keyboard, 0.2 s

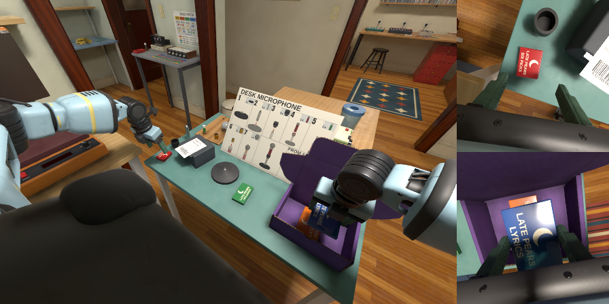R 271 451 249, 11 98 17, 83 1 -56, 73. L -302 497 577, 9 98 19, 89 1 -46, 76. Base. Head 37 42. Camera 1380, 0 67 74, 100 0 0

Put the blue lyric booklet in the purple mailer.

R> a9 f3 w10 e1 x10 L> a11 f8 w9 i1 q1
